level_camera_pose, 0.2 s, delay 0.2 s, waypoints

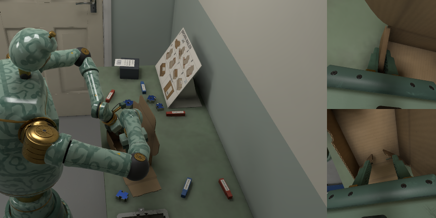R -31 1175 1162, 11 99 5, 92 -13 38, 51. L -84 1215 1338, 55 80 23, 39 -1 -92, 13. Base. Camera 1245, 5 62 78, 100 -8 0
R492794541511599505592487538051 L479804584555580523539499408013 B500500500

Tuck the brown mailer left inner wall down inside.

R493797540512599506592487538051 L479804585555580523539500408008
